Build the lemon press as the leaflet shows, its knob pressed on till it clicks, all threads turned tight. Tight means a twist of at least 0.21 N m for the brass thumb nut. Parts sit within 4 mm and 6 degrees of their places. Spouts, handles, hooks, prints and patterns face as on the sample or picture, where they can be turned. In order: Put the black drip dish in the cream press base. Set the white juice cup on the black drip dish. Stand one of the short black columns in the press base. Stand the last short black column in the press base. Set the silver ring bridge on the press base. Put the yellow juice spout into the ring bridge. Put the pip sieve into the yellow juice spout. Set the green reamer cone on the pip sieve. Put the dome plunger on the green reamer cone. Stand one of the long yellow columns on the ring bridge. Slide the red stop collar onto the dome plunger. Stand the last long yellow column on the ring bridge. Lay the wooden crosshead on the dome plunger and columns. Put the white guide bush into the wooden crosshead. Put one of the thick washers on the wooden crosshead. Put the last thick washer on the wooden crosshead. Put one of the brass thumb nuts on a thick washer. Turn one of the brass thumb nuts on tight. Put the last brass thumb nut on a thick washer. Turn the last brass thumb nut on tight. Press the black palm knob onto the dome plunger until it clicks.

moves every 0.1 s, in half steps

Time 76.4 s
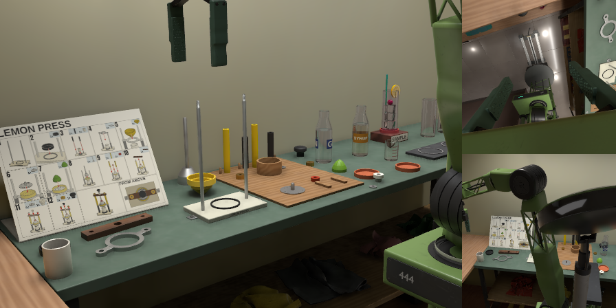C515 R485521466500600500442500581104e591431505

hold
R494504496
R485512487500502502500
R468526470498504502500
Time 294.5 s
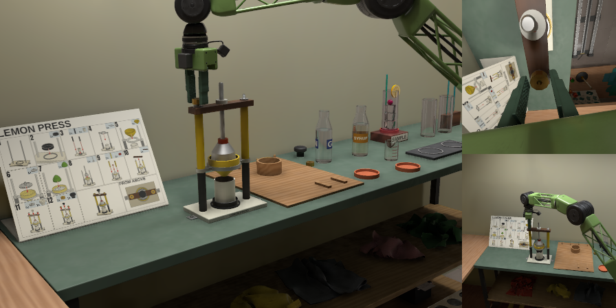C515 R476562600500600500575500434036e592495601

R500500500500418500500
R500500500500416500500
R500500500500416500500
R500500500500418500500
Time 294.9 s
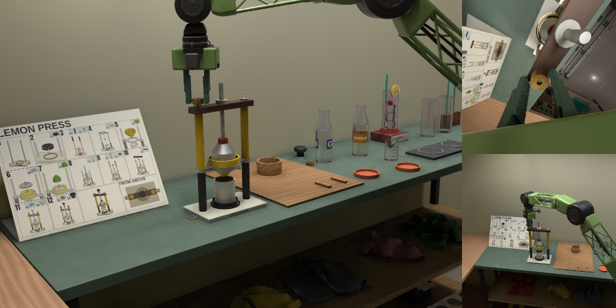C515 R476562600500600500599500490036e592495601

R500500500500418500500
R500500500500418500500
R500500500500418500500
R500500500500418500500
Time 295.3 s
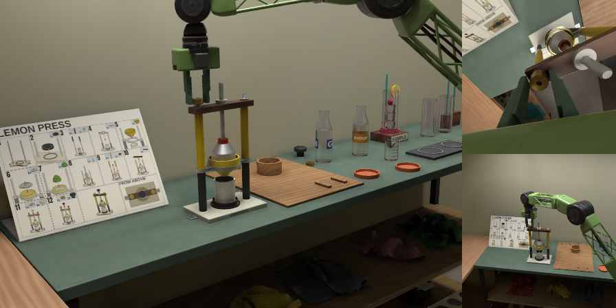C515 R476562600500600500588500548036e592494601

R500500500500418500500
R500500500500418500500
R500500500500418500500
R500500500500418500500
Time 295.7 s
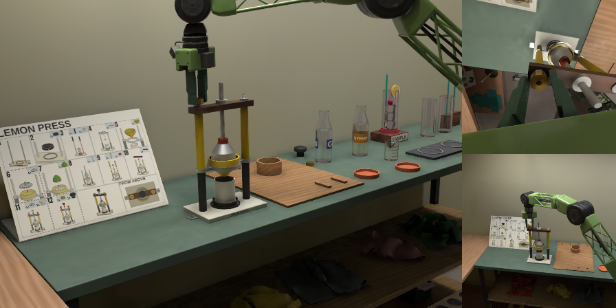C515 R476562600500600500545500590036e592495601

R500500500502418500500
R500500500502418500500
R500500500500418500500
R500500500500418500500
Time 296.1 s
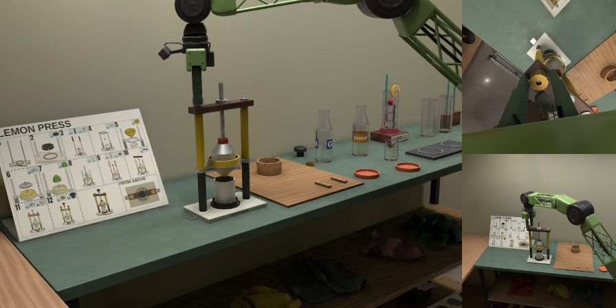C515 R476562600500600500486500599036e592495601

R500500500500418500500
R500500498500416500500
R500500500500418500500
R500500500500418500500
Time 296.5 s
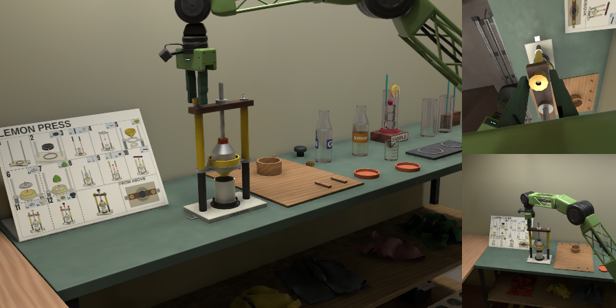C515 R476562600500600500437500578036e592495601

R500500500500418500500
R500502500500418500500
R500498500502418500500
R500498500502418500500
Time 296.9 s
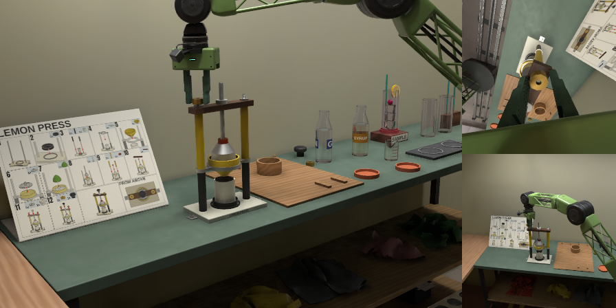C515 R476562600500600500402500521036e592495601

R500500500500418500500
R500500500500418500500
R500500500500418500500
R500502500500416500500
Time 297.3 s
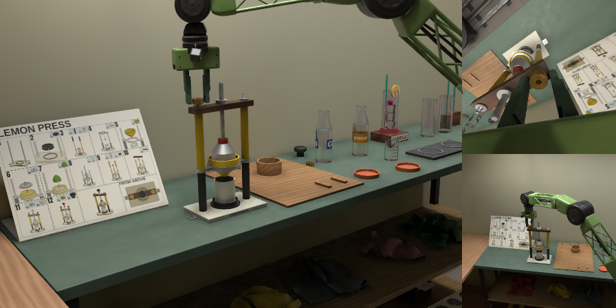C515 R476562600500600500408500461036e592495601

R500500500500416500500
R500500500500422500500
R500500498500438500500
R500500500500458500500
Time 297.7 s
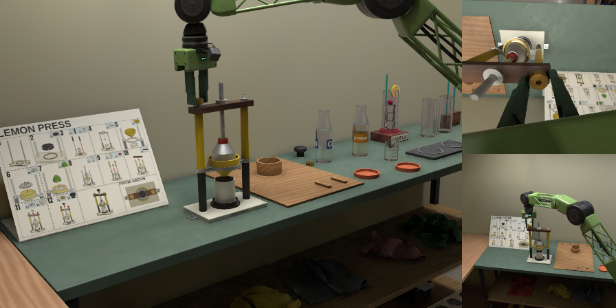C515 R476562600500600500442500418036e592495601

R500498500500478500500
hold
hold
R500500500500502500482
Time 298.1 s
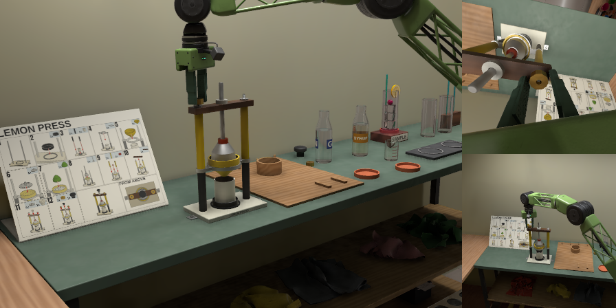C515 R476562600500600500451500413036e592495601

hold
R500500500500500500500
hold
hold
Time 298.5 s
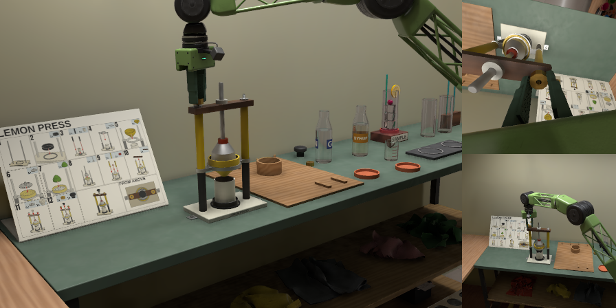C515 R476562600500600500450500413027e592495601

hold
R500500500500508500500
R500500500500538500500
R500500500500568500500
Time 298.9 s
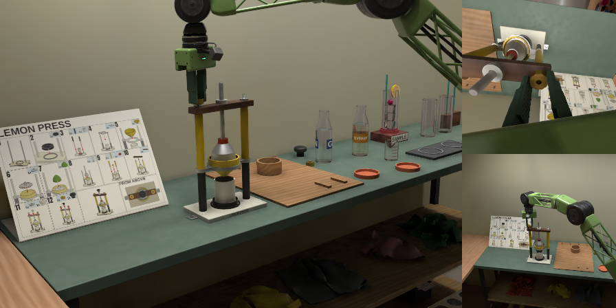C515 R476562600500600500441500420026e592495601

R500500500500582500500
R500500498500584500500
R500500498500584500500
R500500498500584500500
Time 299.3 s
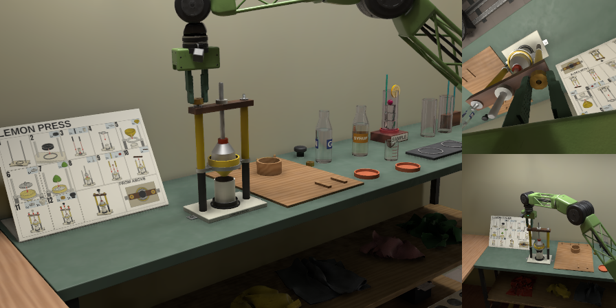C515 R476562600500600500405500468026e592495601

R500500500500586500500
R498500500500586500500
R498500498500584500500
R498500498500584500500
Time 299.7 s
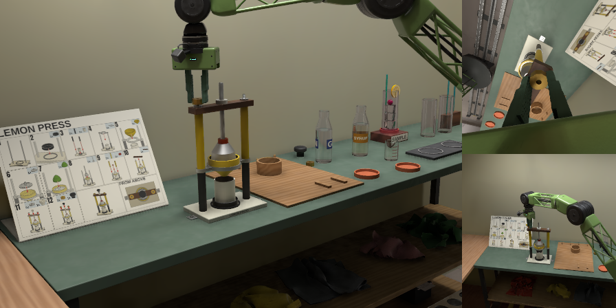C515 R476562600500600500403500523026e592495601

R498500498500584500500
R498500500500584500500
R498500498500584500500
R498500498500586500500
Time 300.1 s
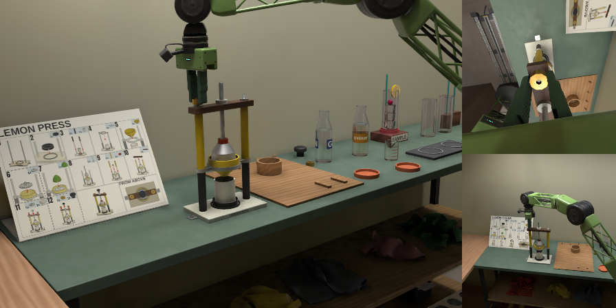C515 R476562600500600500440500580026e592495601

R498500498500586502500
R498500500500584502500
R498500500500584500500
R496500500500584500500
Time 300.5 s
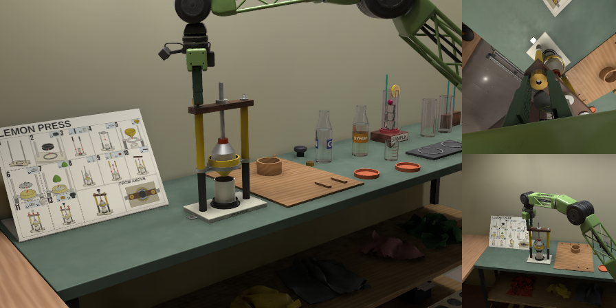C515 R476562600500600500498500600026e592495601

R496500500500584502500
R496500500500586502500
R498500500500586500500
R498500500500584502500
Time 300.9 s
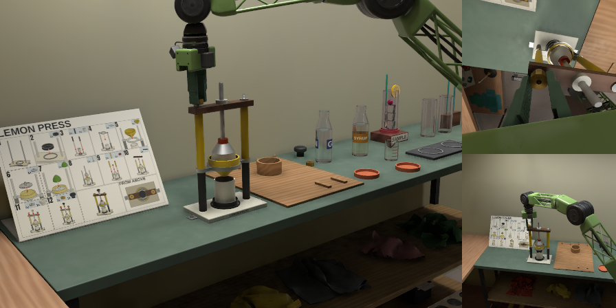C515 R476562600500600500557500582026e592495601

R498500500500584502500
R498500500500584500500
R498498500500584500500
R498498502500584502500
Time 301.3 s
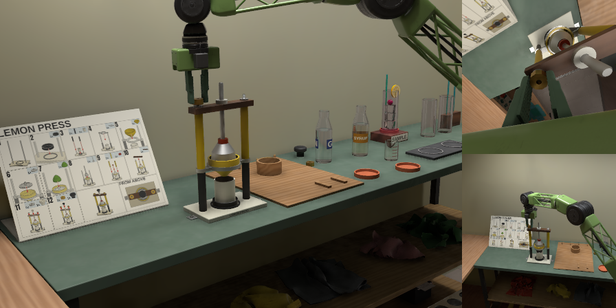C515 R476562600500600500594500533026e592495601

R498498502500586502500
R498498502500586500500
R498498500500584500500
R498498500500584502500
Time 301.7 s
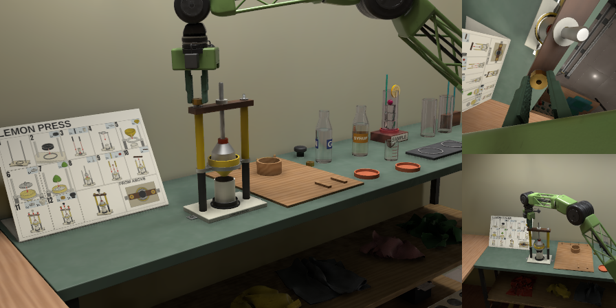C515 R476562600500600500596500472026e592495601

R498498502500584502500
R500498502500584500500
R500498502500586500500
R500498500500586500500
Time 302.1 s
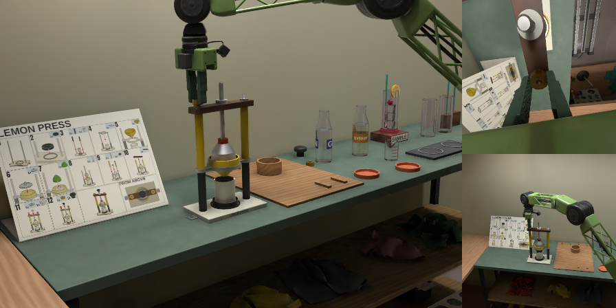C515 R476562600500600500561500421026e592495601

R500498500500580500500
R500498500500552500500
R500498500500522500500
hold
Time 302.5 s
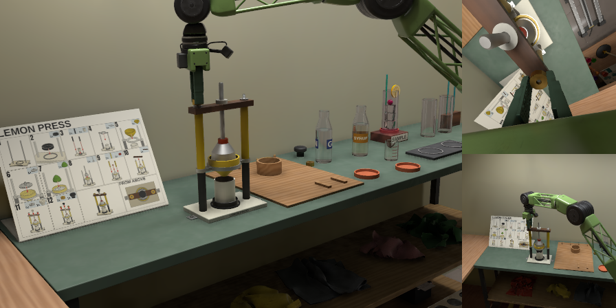C515 R476562600500600500526500403026e592495601

hold
hold
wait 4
R500496500500500500510
R500496500500500500509
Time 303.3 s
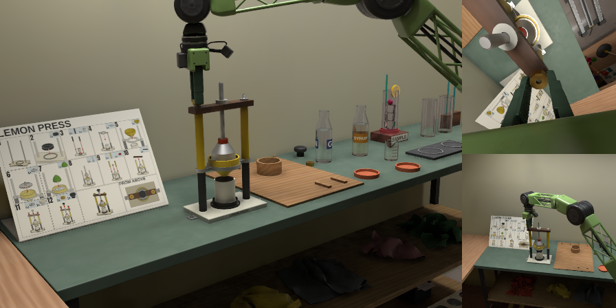C515 R476562600500600500526500403029e592495601

hold
R500502500
R500502500500484500500
R500500500500452500500
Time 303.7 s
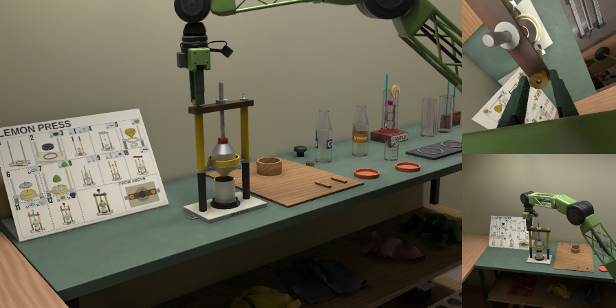C515 R476561600500600500534500406036e592495601

R500500500500428500500
R500500500500418500500
R500500500500418500500
R500500500500418500500
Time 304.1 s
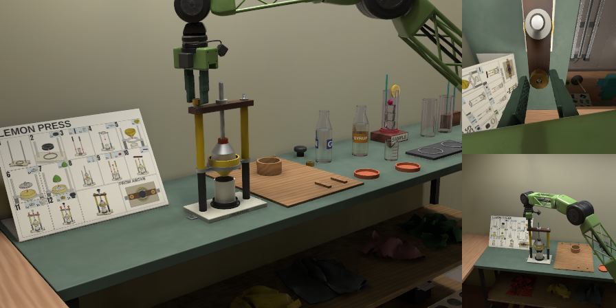C515 R476561600500600500581500441036e592495601

R500500500500418500500
R500500500500418500500
R500500500500418500500
R500500500500418500500
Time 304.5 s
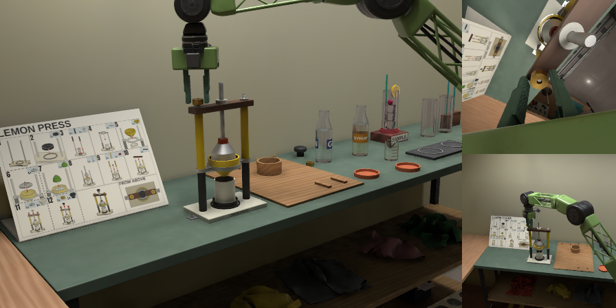C515 R476561600500600500600500498036e592495601

R500500500500418500500
R500500500500418500500
R500500500500418500500
R502500500500416500500
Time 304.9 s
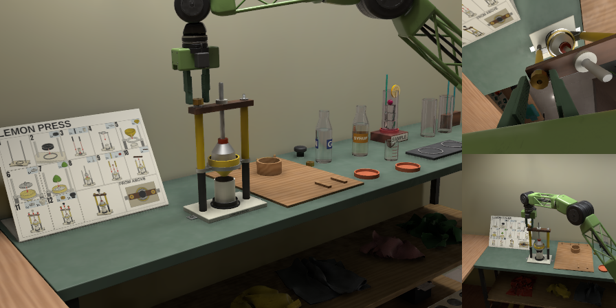C515 R476562600500600500583500556036e592495601

R502500500500416500500
R500500500500418500500
R498500500500418500500
R500500500500418500500
